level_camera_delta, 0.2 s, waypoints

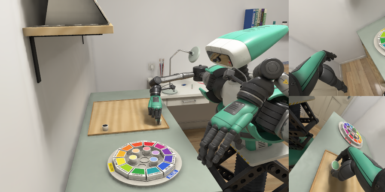R 66 537 1177, 0 100 0, -3 0 -100, 16, tips 15 24 124, 15 66 125, 6 44 70, -10 40 62, -21 40 56. L 185 315 496, 0 100 0, 91 0 42, 96, tips 15 12 123, 21 -106 124, 4 -106 125, -13 -107 122, -28 -104 102. Base. Camera 570, -1 32 95, 100 2 0

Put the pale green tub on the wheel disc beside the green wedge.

R499483499500500500485t502520494i503480494m500500498r500500498l501501499 L500500500 B500500500
